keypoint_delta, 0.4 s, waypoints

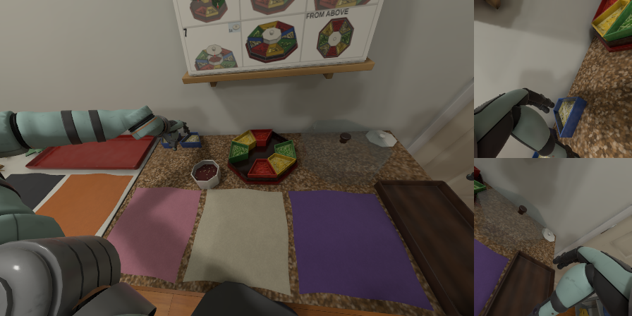R 399 289 124, 0 100 0, 42 0 91, 81, tips 13 -10 103, 18 89 104, 3 89 105. L -256 381 456, -17 97 17, -34 10 -93, 77, tips 13 6 104, 18 -84 106, 3 -84 105. Base. Head 26 36. Camera 1264, -8 74 66, 99 11 0

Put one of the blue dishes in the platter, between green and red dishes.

R500500500 L406524579517499486470501488i500500500m500500500
